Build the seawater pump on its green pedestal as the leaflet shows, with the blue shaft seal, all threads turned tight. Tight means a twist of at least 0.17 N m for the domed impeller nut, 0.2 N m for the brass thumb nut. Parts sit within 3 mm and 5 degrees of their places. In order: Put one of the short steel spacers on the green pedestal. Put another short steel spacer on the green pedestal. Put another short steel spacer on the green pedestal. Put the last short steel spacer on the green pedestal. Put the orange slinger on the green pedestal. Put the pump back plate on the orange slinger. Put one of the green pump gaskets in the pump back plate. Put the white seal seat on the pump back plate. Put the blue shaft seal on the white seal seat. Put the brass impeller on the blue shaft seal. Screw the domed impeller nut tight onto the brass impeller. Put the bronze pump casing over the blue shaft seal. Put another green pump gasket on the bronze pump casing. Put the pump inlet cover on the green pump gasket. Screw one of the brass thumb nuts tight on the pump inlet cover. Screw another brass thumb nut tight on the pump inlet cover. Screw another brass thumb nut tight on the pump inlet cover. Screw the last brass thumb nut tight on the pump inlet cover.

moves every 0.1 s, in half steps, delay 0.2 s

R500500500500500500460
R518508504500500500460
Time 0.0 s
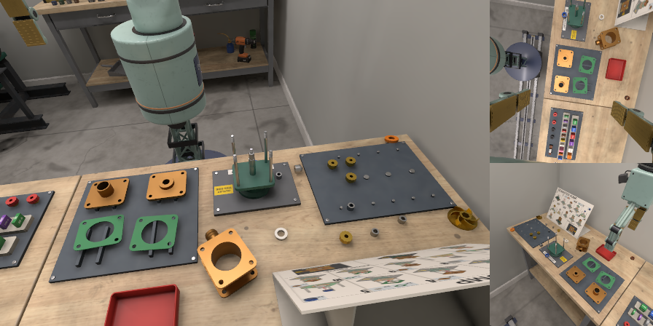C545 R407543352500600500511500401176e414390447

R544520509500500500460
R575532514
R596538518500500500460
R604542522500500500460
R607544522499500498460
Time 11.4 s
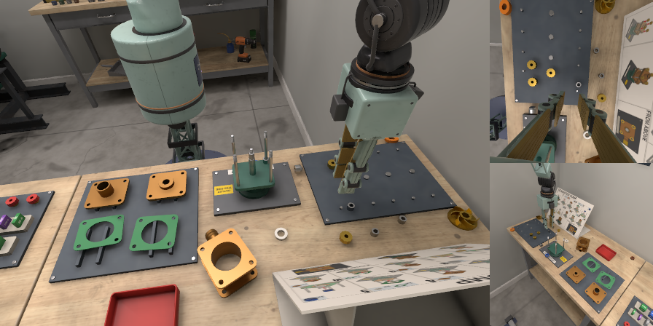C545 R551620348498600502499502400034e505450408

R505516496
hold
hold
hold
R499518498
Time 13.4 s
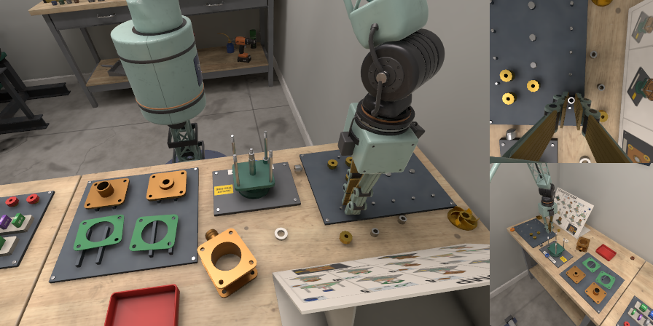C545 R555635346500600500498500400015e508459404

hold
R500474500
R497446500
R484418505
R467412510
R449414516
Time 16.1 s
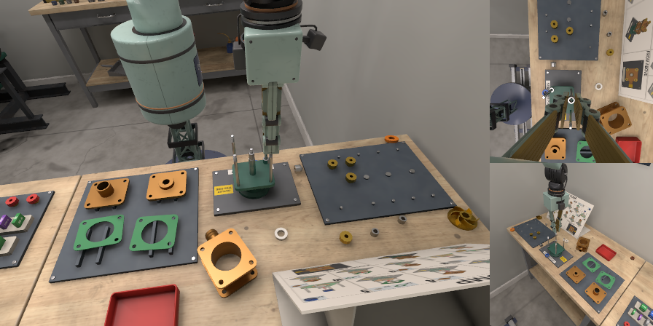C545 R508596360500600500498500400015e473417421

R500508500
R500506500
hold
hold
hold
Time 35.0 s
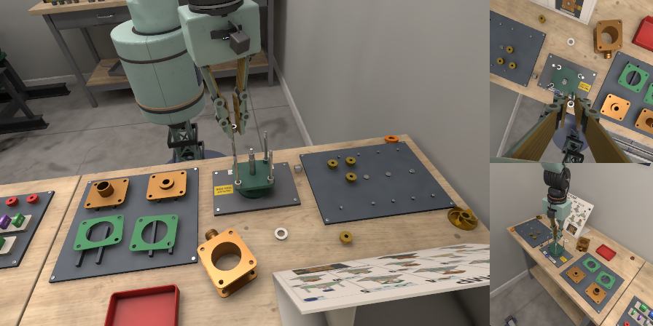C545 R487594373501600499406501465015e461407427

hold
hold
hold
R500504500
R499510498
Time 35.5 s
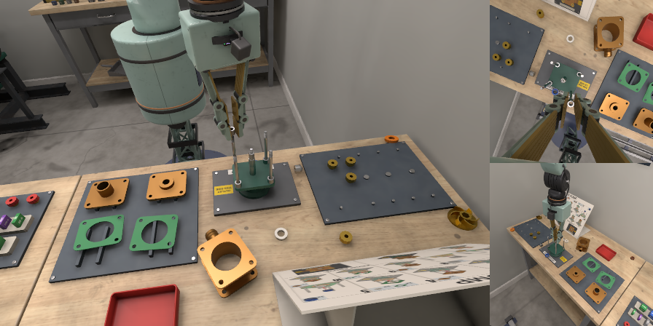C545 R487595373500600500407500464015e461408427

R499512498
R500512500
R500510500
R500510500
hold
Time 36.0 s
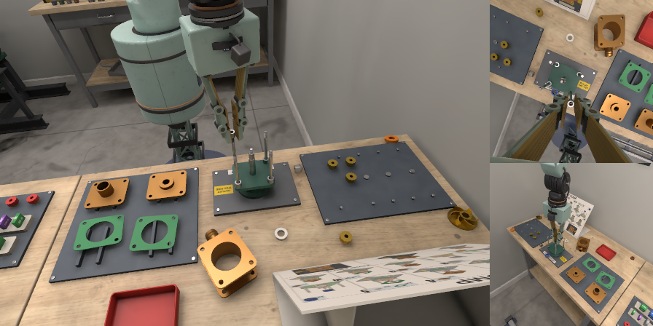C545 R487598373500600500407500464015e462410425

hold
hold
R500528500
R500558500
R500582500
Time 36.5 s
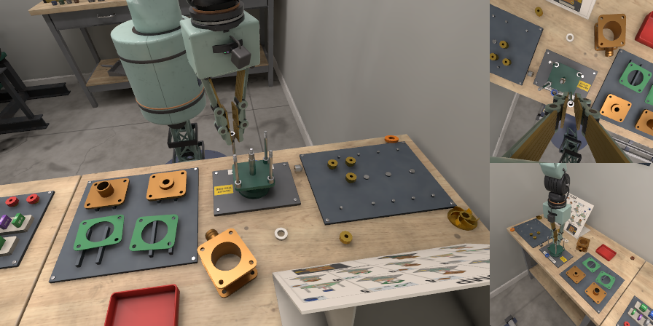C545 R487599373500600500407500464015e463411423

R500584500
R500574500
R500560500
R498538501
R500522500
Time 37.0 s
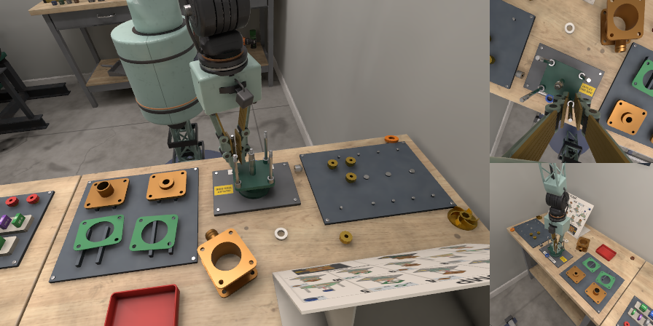C545 R487619373500600501407500464015e469424410

hold
hold
hold
R500502500500500500510
hold
hold
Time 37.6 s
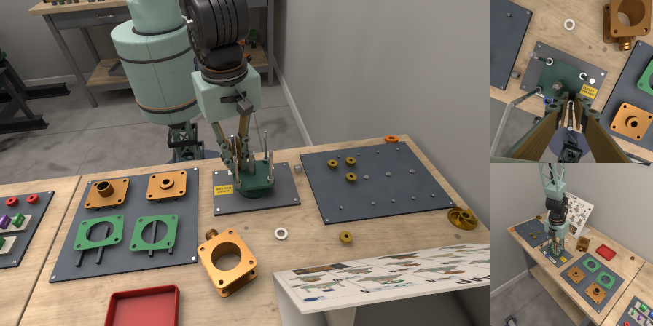C545 R487622373500600500407500464015e470426408

hold
hold
hold
R500484500
R500454500
R500422500
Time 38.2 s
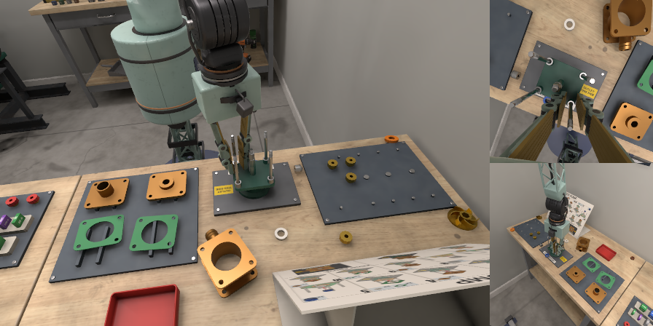C545 R487621373500600500407500464025e470425409

R500400500
R500396500
R500400500
R512422503497500500524
R534450509493500500500
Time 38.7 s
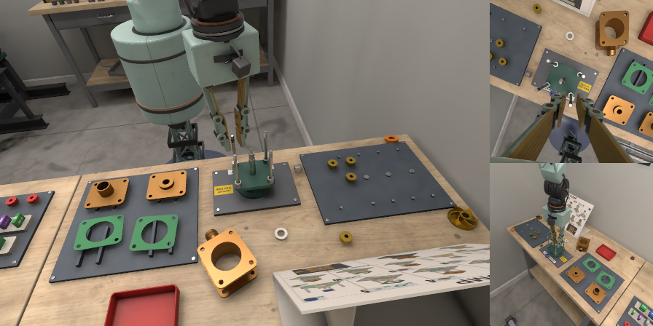C545 R487595373501600499407500464025e462409425

R562476519490500500500
R588494524489500498500
R604506529490500497500
R611514532490500497500
R611520532490500497500
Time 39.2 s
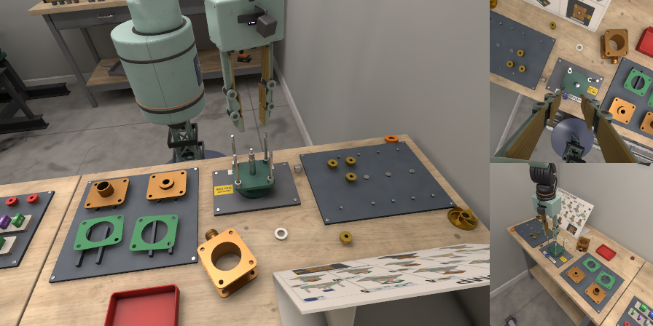C545 R507591379501599490407497464049e470405436

R610522533492498496500
R608524531494498495500
R606528531494500495500
R607532532494500495500
R607530532494498495500
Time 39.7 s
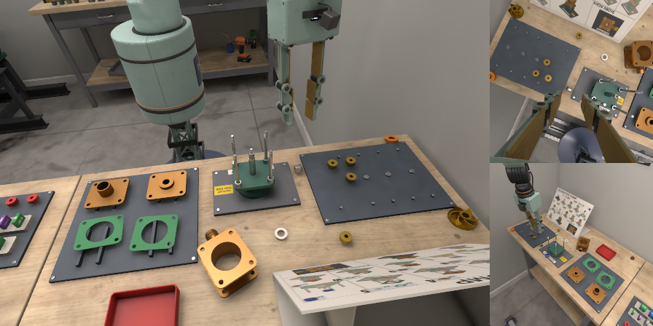C545 R532597386502599483407495464049e490411442

R607532532494498495500
R606532531492500493500
R606534531494500495500
R604534529494498495500
R604536529492498496500
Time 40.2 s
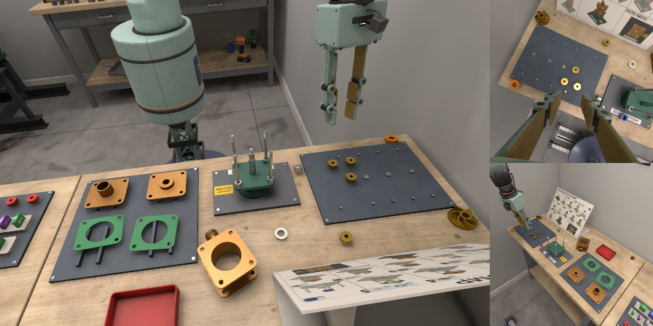C545 R563606395503597477407495465049e510420449

R604538529491500494500
R604538529491500494500
R603540528491498494500
R600542527488498494500
R594542525487498492500
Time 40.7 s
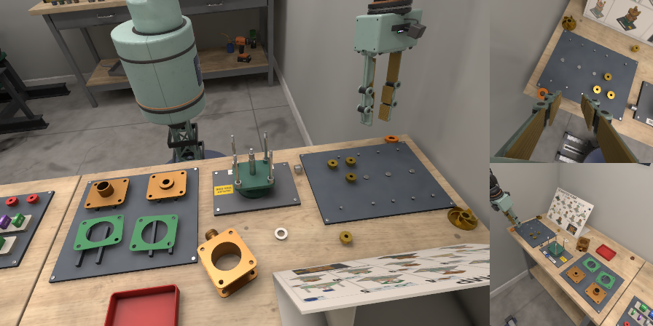C545 R587615403505595470407494465049e529433457

R572540519488498494500
R542536509489498496500
R518528501494498495500
hold
hold
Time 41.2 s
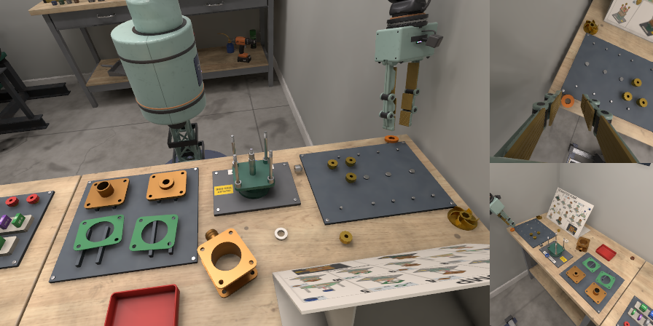C545 R603625408507592462407493465049e542445463

R500500500499500498500
hold
hold
hold
hold
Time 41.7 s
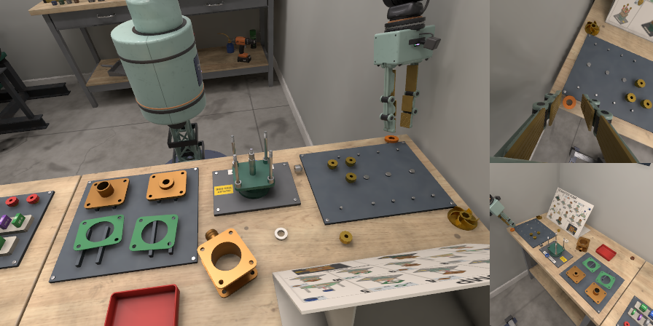C545 R603625407508592461407494465049e542445463

R497494500508500501500
R497488502515502504500
R497498502518502504500
R501524504517502502500
R500546500511500502500
R500554500506500501500
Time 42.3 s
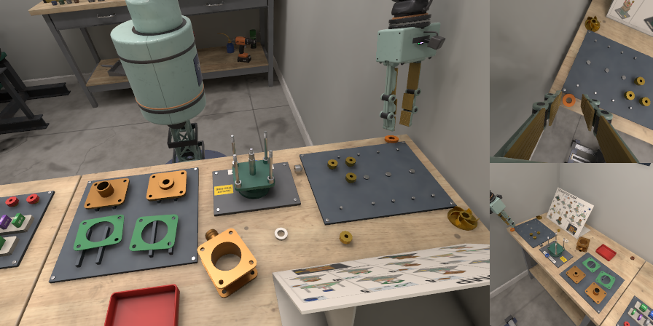C545 R602624408506595470406495465049e540445459

R498544501
R500530500
R500514500
hold
hold
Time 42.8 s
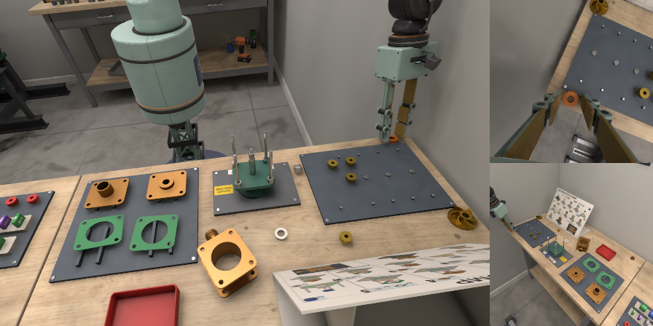C545 R602635408505596473406495465049e544452456

hold
R500500500500500500480
hold
hold
hold
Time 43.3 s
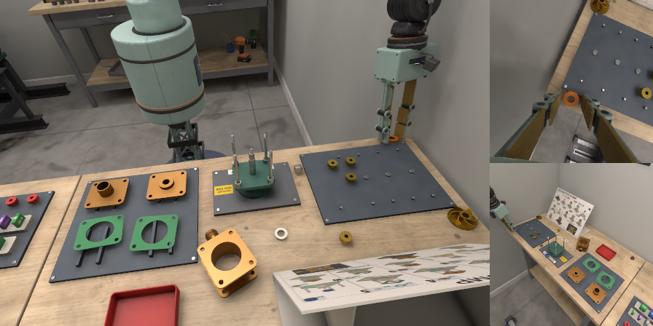C545 R602635408505596473406496465037e544452456

hold
hold
hold
R500500500500500500490
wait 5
R499482498502500499500
R492462496504502499500
R469448488507506500500
R444450479508508501500
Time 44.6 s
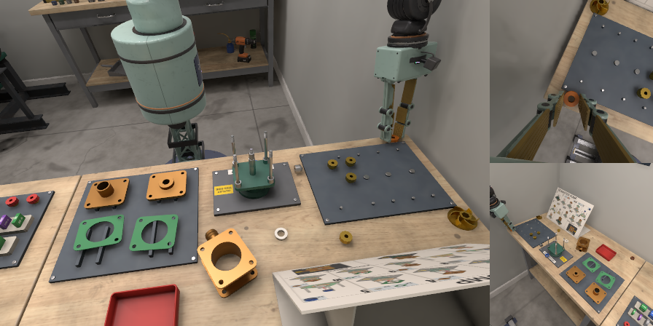C545 R601630408506597475406497466036e542449456

R423450470510508500500
R410448467510508500500
R406450465508506501500
R406452465508506504500
R405454464506506505500
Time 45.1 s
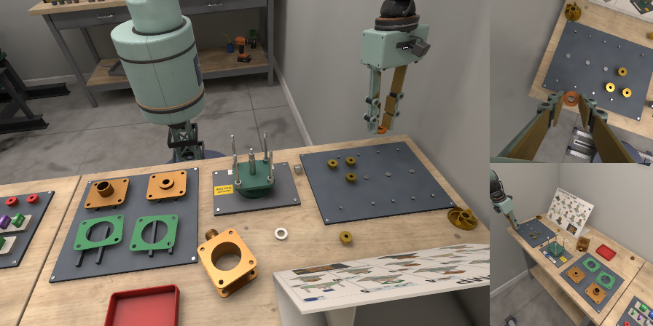C545 R583618400506598481404500471036e526434449

R404456462506506505500
R404456462505506504500
R404456462505506504500
R402460463505504504500
R402462463505504504500
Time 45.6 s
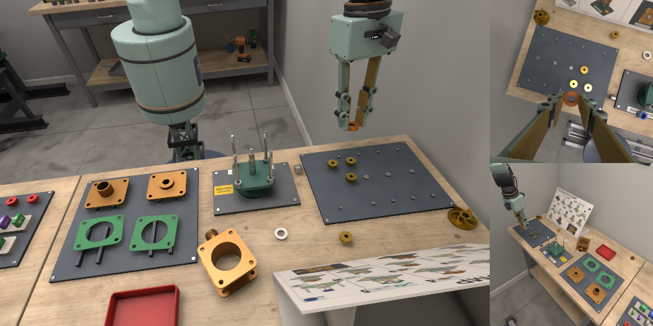C545 R555605390504599486403501476036e507422442

R401462462505506504500
R400462463505506504500
R401464462505506504500
R401468462506506505500
R400470460506506505500
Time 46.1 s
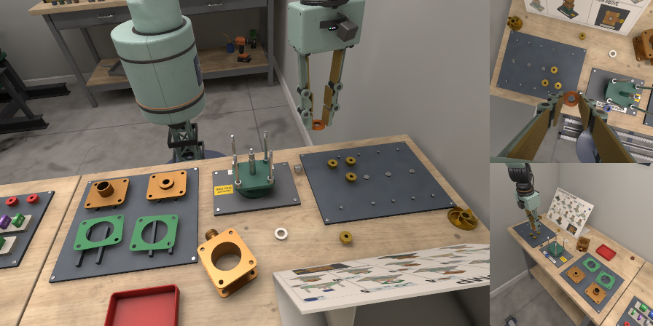C545 R530595380504599490402502481036e487412437

R398476461506506505500
R397482460505506504500
R398490461506508505500
R413508468508508504500
R434524475509508506500
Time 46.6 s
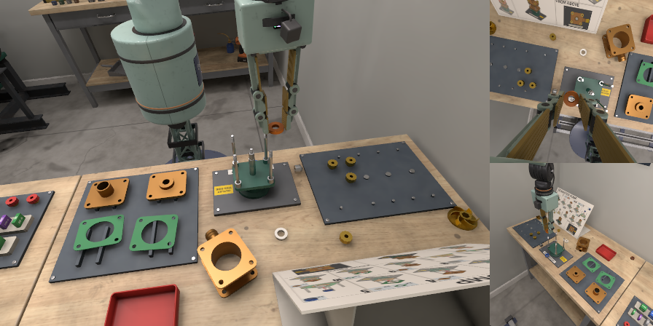C545 R504590370502600496401502486036e470408431

R462540483
R485544494502504506500
R498530501500502503500
hold
R500498500
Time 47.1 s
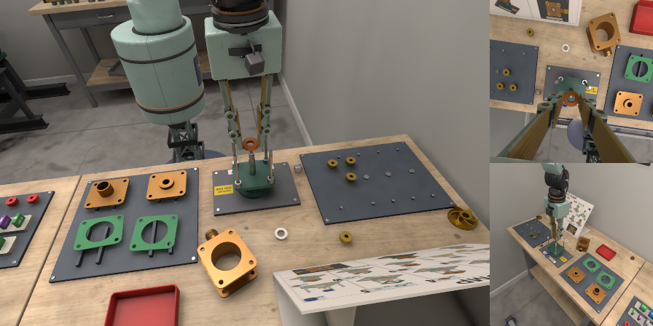C545 R497599367500600500400500490036e468414422

hold
hold
hold
R500514500
R500528500
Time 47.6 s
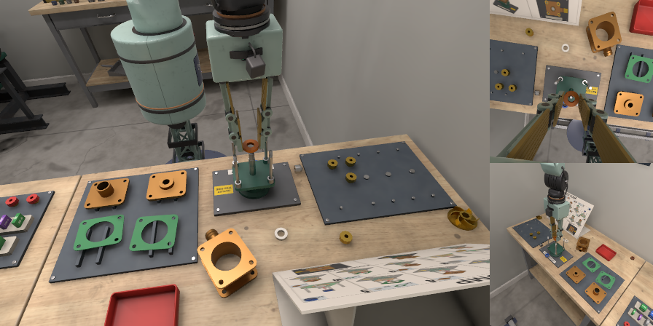C545 R497599367500600500401500490036e468413422

R500540500
R501544502
R500552500
R500558500
R500560500
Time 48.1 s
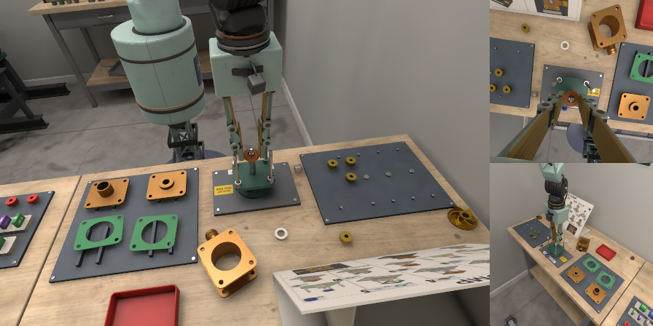C545 R497610367500600501401500490036e471420416

R500556500
R500540500
R500522500
R500506500
hold
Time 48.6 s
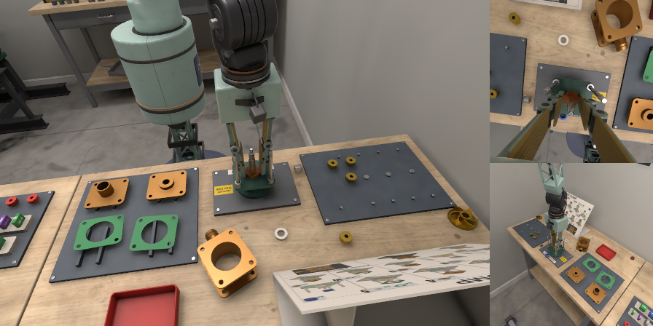C545 R497621367500600500401500490036e475428409

hold
hold
R500502500500500500511
hold
hold
hold
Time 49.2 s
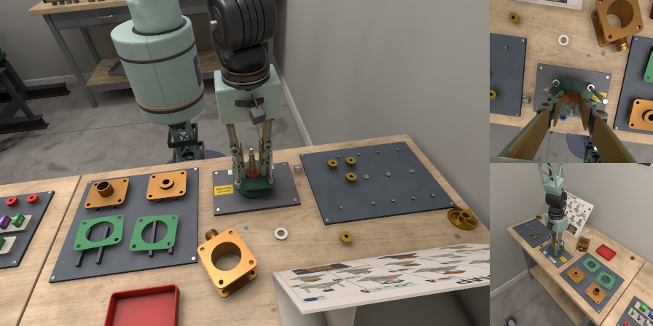C545 R497621367500600500401500490044e475428408

hold
hold
R500484500
R500456500
R500426500
R500404500
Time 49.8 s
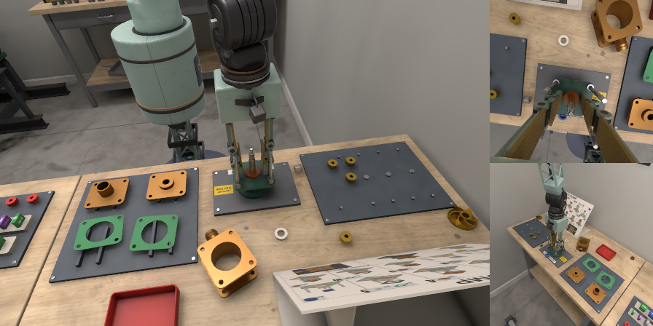C545 R497618367500600500401500490047e474425411

R494400499500500500540
R484402502501500502540
R461422502501500502540
R437448502503500500540
R412476503503500500540
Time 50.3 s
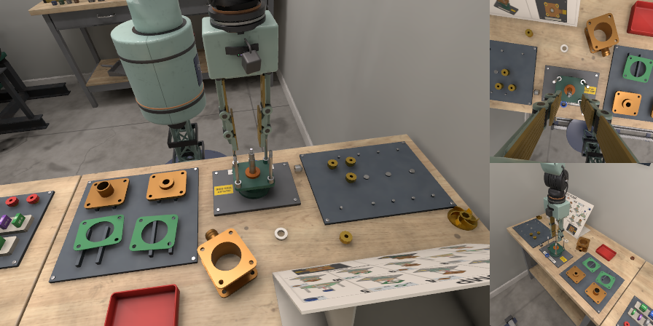C545 R492592368500600499401500490067e464410425

R400502503501500502540
R394520502501502502531
R394534505
R398546504
R405554504
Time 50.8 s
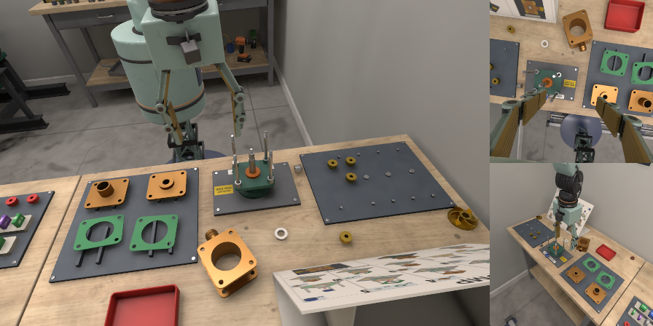C545 R468594368502600500400502491120e449407423

R410562503
R414570502
R424580505
R435588504
R454584502
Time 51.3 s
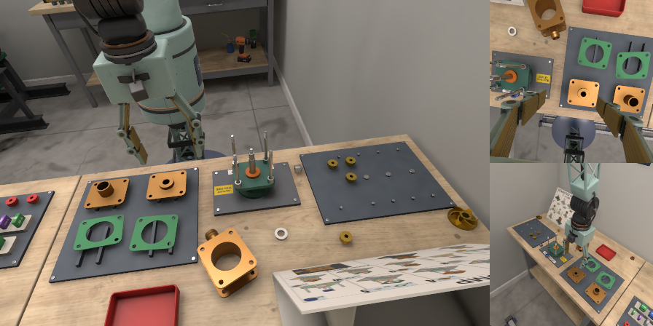C545 R443613369502600501400502491120e437415409

R477570502
R494546502
R500522500
hold
hold
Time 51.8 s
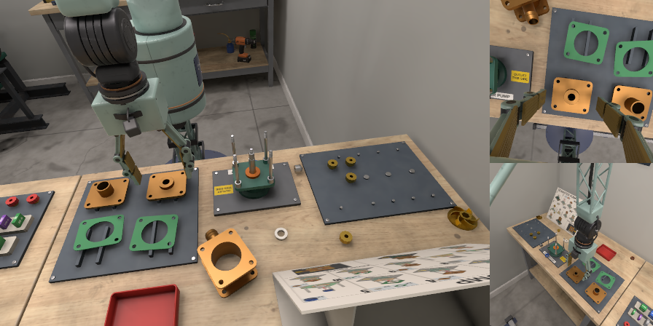C545 R439626369500600501400500491120e435427397

hold
R500516500
R500532500
R500534500
R500524500
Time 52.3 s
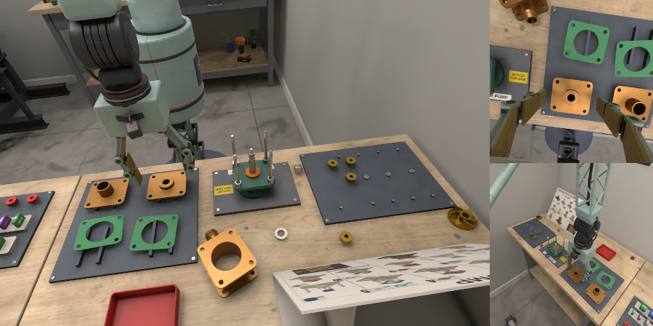C545 R439629369500600500400500491120e435429395

R500514500
R500512500
hold
R500502500
hold
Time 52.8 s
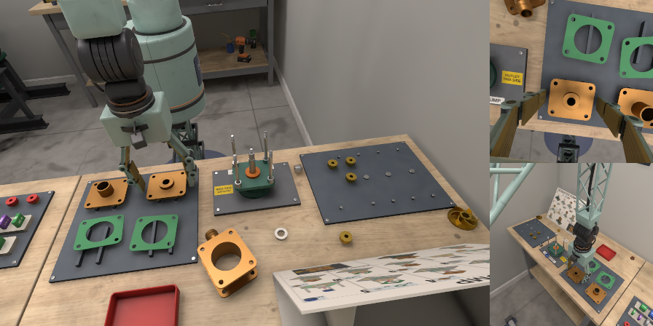C545 R439633369500600500400500491120e436433392

R500500500500500500471
hold
hold
hold
hold
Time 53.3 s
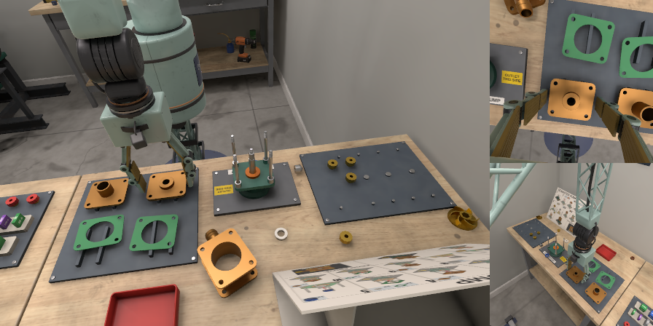C545 R439633369500600500400500491102e436433392

hold
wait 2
R500476500
R500446500
R506414501
R512396499
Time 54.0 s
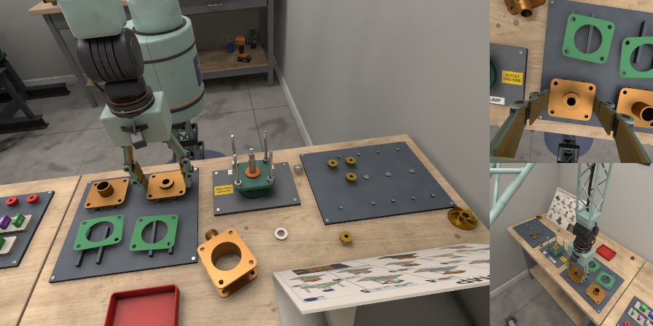C545 R439630369500600500400500491102e435429395

R526394498
R542400499
R560416497
R576428498
R586440495
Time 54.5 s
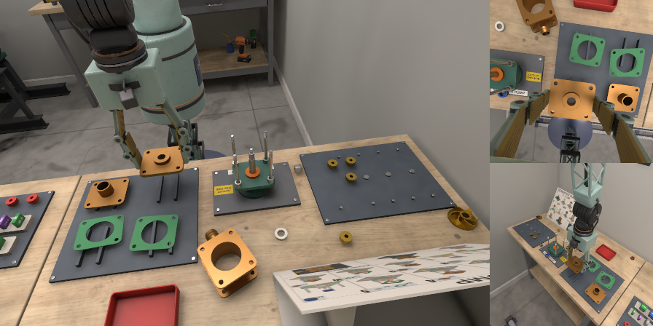C545 R447604369500600500400500491102e439411415

R594450495
R598460497
R602470496
R605480496
R605490496
